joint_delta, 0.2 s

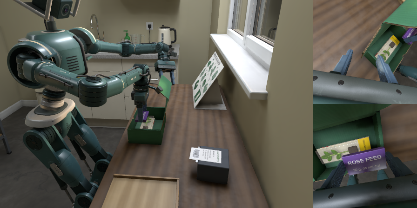R joints 81 27 -89 101 81 -88 74, 433 -69 128, 0 0 -100, -1 -100 0, 89. L joints 65 53 -61 93 99 -68 -23, 530 188 198, 20 -59 -78, -84 -51 18, 54. Torso joints 420. Base. Camera 619 -1022 618, -12 90 -41, 99 12 -2

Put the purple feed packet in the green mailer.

R494415498444491502527494 B500500500
